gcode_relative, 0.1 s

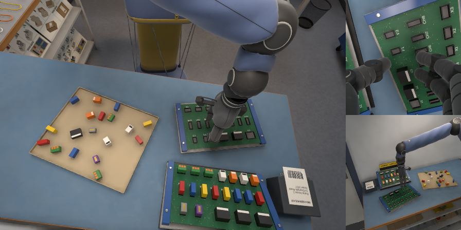R 783 97 111, 0 1 -100, -93 37 1, 39, tips 0 -32 177, 15 30 178, -15 30 179. Camera 986 -111 657, -42 13 -90, 12 99 9

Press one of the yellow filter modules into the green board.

G91 G1 X-5.5 Y-20.8 Z-0.2 A0.1 B0.3 C-7.2 S39.2
